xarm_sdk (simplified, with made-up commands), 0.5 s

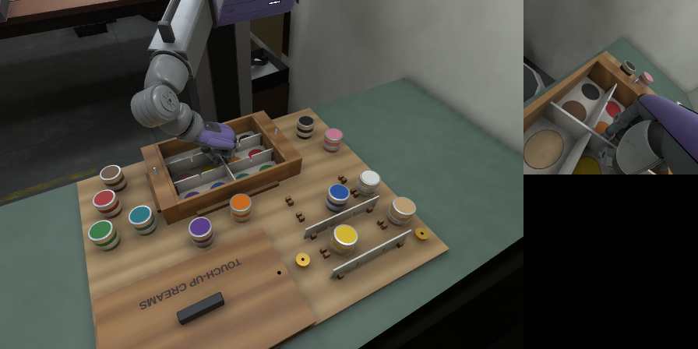R 551 -252 852, -1 0 -100, 3 100 0, 1, tips 14 39 122, 24 55 121, 6 56 123, -7 29 65, -17 31 57. Base. Camera 1060 -397 1384, -59 30 -75, 45 89 0
arm.set_servo_cartesian([550.8, -251.7, 851.5, -179.9, -0.6, 178.4])
arm.set_gripper_position(13)
arm.move_thumb(14.3, 38.9, 122.4)
arm.move_index(24.2, 54.7, 120.9)
arm.move_middle(6.1, 55.9, 122.8)
arm.move_ring(-7.3, 28.9, 65.1)
arm.move_little(-16.8, 30.7, 57.1)
base.move(0.0, 0.0, 0.0)

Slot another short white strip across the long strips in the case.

arm.set_servo_cartesian([550.7, -251.7, 851.8, -179.9, -0.7, 178.4])
arm.set_gripper_position(118)
arm.move_thumb(15.2, 34.3, 122.4)
arm.move_index(24.2, 61.1, 123.0)
arm.move_middle(6.1, 62.2, 122.9)
arm.move_ring(-8.9, 30.9, 75.1)
arm.move_little(-17.4, 31.6, 66.0)
base.move(-0.2, -0.2, 0.0)
